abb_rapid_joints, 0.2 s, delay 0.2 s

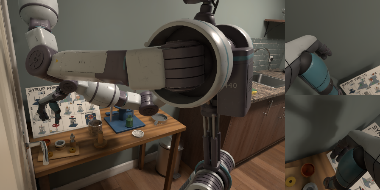R joints 53 -1 -51 87 10 -83 36, 700 227 174, 0 0 -100, 95 31 0, 57, tips 21 19 153, 30 97 155, 5 97 155. L joints 89 15 -26 75 41 -103 8, 861 127 619, 0 0 -100, -94 33 1, 119, tips 21 14 152, 30 -130 154, 6 -130 154. Torso joints 545. Base. Camera -184 685 705, 52 -77 -37, -80 -59 8
T_ROB_R: MoveAbsJ [53.5,-1.5,-51.0,86.9,10.3,-83.4,35.8], vmax, fine, tool0;
T_ROB_R: g_MoveTo 57.3;
T_ROB_R: Set_thumb [21.4,19.1,153.2];
T_ROB_R: Set_index [29.6,96.8,154.6];
T_ROB_R: Set_middle [5.4,96.7,154.8];
T_ROB_L: MoveAbsJ [89.1,15.4,-26.4,74.8,40.5,-103.1,8.0], vmax, fine, tool0;
T_ROB_L: g_MoveTo 119.0;
T_ROB_L: Set_thumb [21.4,13.5,151.9];
T_ROB_L: Set_index [29.9,-129.6,153.6];
T_ROB_L: Set_middle [5.8,-130.1,154.5];
Set_torso [544.8];
Set_base [0.0,0.0,0.0];

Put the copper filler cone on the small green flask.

T_ROB_R: MoveAbsJ [60.7,-4.6,-60.8,82.0,10.0,-86.7,53.2], vmax, fine, tool0;
T_ROB_R: g_MoveTo 57.2;
T_ROB_R: Set_thumb [21.0,19.0,153.2];
T_ROB_R: Set_index [29.5,96.9,154.6];
T_ROB_R: Set_middle [5.5,96.7,154.7];
T_ROB_L: MoveAbsJ [89.2,15.3,-26.3,74.9,40.5,-103.2,8.1], vmax, fine, tool0;
T_ROB_L: Set_thumb [21.3,13.5,151.9];
Set_torso [544.0];
